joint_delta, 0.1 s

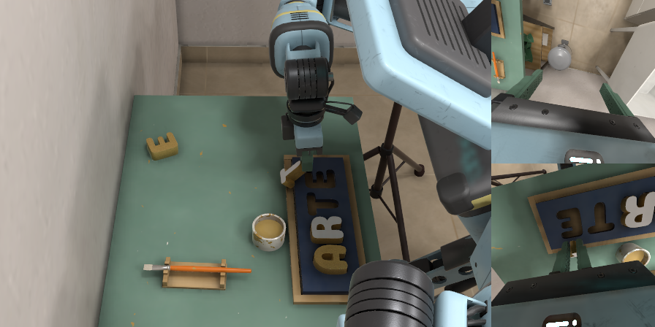R joints 123 39 -84 129 -82 95 -91, 370 -130 72, -9 0 -100, -2 100 0, 13. L joints 35 123 19 94 125 -105 14, 395 477 330, 0 0 -100, 0 100 0, 110. Torso joints 299. Base. Camera 525 749 1016, -3 -68 -73, -100 2 2

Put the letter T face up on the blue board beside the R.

R493501495529481493524501 L501500500500500500500500 B500500500
